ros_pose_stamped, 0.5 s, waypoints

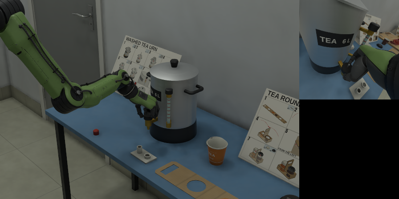R 484 -473 136, 25 7 -97, 28 -96 0, 25, tips 16 19 124, 15 73 125, 6 45 69, -10 42 62. Base. Camera -993 -1206 1026, 80 40 -44, 44 -90 -1
pose: {position: {x: 0.4841, y: -0.4733, z: 0.1357}, orientation: {x: -0.981, y: -0.143, z: -0.128, w: 0.018}}
gripper: {position: 0.0250}
thumb: {thumb_x: 0.0155, thumb_y: 0.0189, thumb_z: 0.1241}
index: {index_x: 0.0148, index_y: 0.0729, index_z: 0.1249}
middle: {middle_x: 0.0064, middle_y: 0.0450, middle_z: 0.0693}
ring: {ring_x: -0.0099, ring_y: 0.0417, ring_z: 0.0616}
base: {forward: 0.0000, left: 0.0000, turn_left: 0.000}

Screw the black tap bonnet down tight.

pose: {position: {x: 0.4845, y: -0.4728, z: 0.1354}, orientation: {x: -0.981, y: -0.142, z: -0.128, w: 0.018}}
gripper: {position: 0.0091}
thumb: {thumb_x: -0.0029, thumb_y: 0.0318, thumb_z: 0.1245}
index: {index_x: 0.0327, index_y: 0.0608, index_z: 0.1247}
middle: {middle_x: 0.0064, middle_y: 0.0450, middle_z: 0.0685}
ring: {ring_x: -0.0099, ring_y: 0.0417, ring_z: 0.0612}
base: {forward: 0.0001, left: 0.0000, turn_left: 0.000}
